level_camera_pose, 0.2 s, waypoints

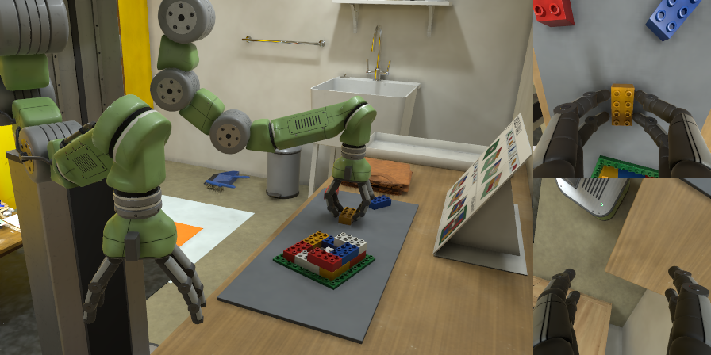R -161 406 564, 0 100 0, 100 0 2, 126, tips 18 -74 147, 18 74 147, -18 74 147, -18 -74 147. L 221 502 1119, 0 100 0, 92 0 -39, 32, tips 18 24 147, 18 -24 147, -18 -26 147, -18 24 147. Base. Camera 1333, 1 35 94, 100 -2 0
R460601391500600500600500502126t500500500i500500500m500500500r500500500 L555625530500600500592500461032t500500500i500500500m500500500r500500500 B500500500

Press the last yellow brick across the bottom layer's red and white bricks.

L555626530500600500592500461014t500495500i500504500m500506500r500494500
